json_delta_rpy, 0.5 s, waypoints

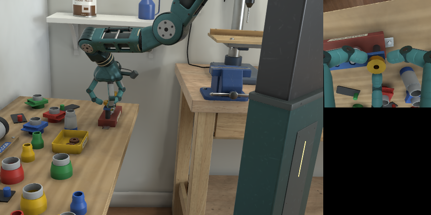R 468 116 72, 0 0 -100, -5 100 0, 36, tips 0 -26 136, 23 13 136, -23 13 136. Base. Camera -500 880 501, 65 -69 -33, -72 -70 6

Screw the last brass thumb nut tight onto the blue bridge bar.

{"arm": {"position": {"x": -1.1, "y": -1.2, "z": 0.4}, "rotation": {"roll": 0.1, "pitch": -0.1, "yaw": 66.7}, "grip": 0.21, "thumb": {"thumb_x": 0.0, "thumb_y": 3.5, "thumb_z": 0.0}, "index": {"index_x": -3.0, "index_y": -1.5, "index_z": 0.0}, "middle": {"middle_x": 3.0, "middle_y": -1.5, "middle_z": 0.0}}, "base": {"forward": 0.1, "left": 0.0, "turn_left": 0.0}}
